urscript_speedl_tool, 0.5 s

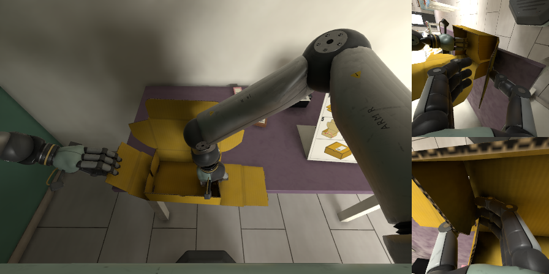R 33 641 294, 14 98 10, -99 14 5, 0, tips 0 -6 141, 23 -1 142, 0 5 144, -23 2 144. L -293 522 278, 82 58 4, -58 82 -2, 32, tips 0 26 145, 23 -24 146, 0 -24 146, -23 -24 146. Base. Head 0 52. Camera 659, 0 79 61, 100 0 0

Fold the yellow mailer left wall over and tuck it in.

speedl(in_tool([0.001, 0.000, 0.001, 0.00, 0.00, 0.00]), a=5) # right
rq_move(255) # right
set_thumb([0.000, 0.002, -0.002]) # right
set_index([0.000, 0.000, 0.001]) # right
set_middle([0.000, 0.000, 0.000]) # right
set_ring([0.000, 0.000, 0.000]) # right
speedl(in_tool([-0.003, -0.132, 0.076, -0.18, 0.11, 0.09]), a=5) # left
rq_move(190) # left
set_thumb([0.000, 0.000, 0.000]) # left
set_index([0.000, 0.000, 0.000]) # left
set_middle([0.000, 0.000, 0.000]) # left
set_ring([0.000, 0.000, 0.000]) # left
set_base([0.000, 0.000, 0.000])
set_head([0.00, 0.00])
